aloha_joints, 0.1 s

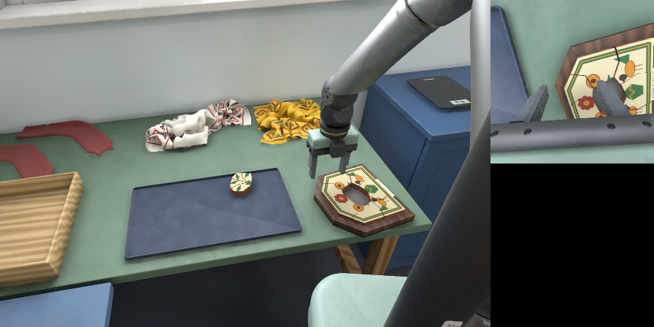R joints -2 29 23 120 -20 34 23, 444 155 81, 0 0 -100, 26 -97 0, 69. Torso joints 455. Base. Camera -227 289 650, 77 9 -63, 9 -100 -3
[-0.035, 0.504, 0.394, 2.098, -0.341, 0.601, 0.406, 0.63, 0.455, 0.000, 0.000, 0.000]

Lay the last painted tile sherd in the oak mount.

[-0.182, 0.552, 0.371, 2.002, -0.312, 0.639, 0.579, 0.63, 0.455, 0.000, 0.000, 0.000]
